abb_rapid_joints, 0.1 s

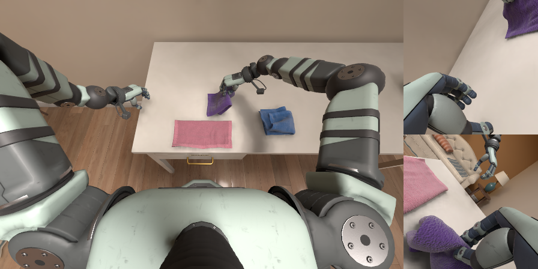R joints 101 28 41 67 -8 -51 -97, 567 -108 901, 0 25 -97, -1 97 25, 6, tips 13 24 104, 19 42 106, 5 43 106, -11 39 103. L joints 136 16 -21 118 -41 12 -53, 497 251 931, 14 -8 -99, -86 49 -16, 41, tips 12 -13 105, 17 -66 105, 3 -66 105, -11 -66 103. Torso joints 737. Base. Head 0 66. Camera 115 0 1447, 40 0 -91, 0 -100 0
T_ROB_R: MoveAbsJ [100.7,28.1,40.5,67.1,-8.1,-51.1,-97.4], vmax, fine, tool0;
T_ROB_R: g_MoveTo 5.5;
T_ROB_R: Set_thumb [12.5,24.4,104.4];
T_ROB_R: Set_index [18.7,42.0,105.5];
T_ROB_R: Set_middle [4.7,42.9,106.2];
T_ROB_R: Set_ring [-11.1,39.2,103.0];
T_ROB_L: MoveAbsJ [135.6,16.0,-21.3,117.5,-41.5,12.1,-53.4], vmax, fine, tool0;
T_ROB_L: g_MoveTo 40.6;
T_ROB_L: Set_thumb [12.4,-12.8,104.6];
T_ROB_L: Set_index [17.5,-66.1,105.2];
T_ROB_L: Set_middle [3.3,-65.8,105.1];
T_ROB_L: Set_ring [-10.6,-66.2,102.5];
Set_torso [736.9];
Set_base [0.0,0.0,0.0];
Set_head [-0.1,65.9];

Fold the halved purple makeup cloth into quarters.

T_ROB_R: MoveAbsJ [100.5,28.2,40.4,66.8,-8.2,-51.3,-97.5], vmax, fine, tool0;
T_ROB_R: g_MoveTo 0.0;
T_ROB_R: Set_thumb [16.9,60.0,87.4];
T_ROB_R: Set_index [14.8,20.2,93.2];
T_ROB_R: Set_middle [4.0,30.1,99.1];
T_ROB_R: Set_ring [-10.4,37.7,101.8];
T_ROB_L: Set_thumb [12.5,-12.6,104.7];
T_ROB_L: Set_index [17.4,-66.6,105.1];
T_ROB_L: Set_middle [3.1,-66.7,105.4];
T_ROB_L: Set_ring [-10.6,-66.4,102.6];
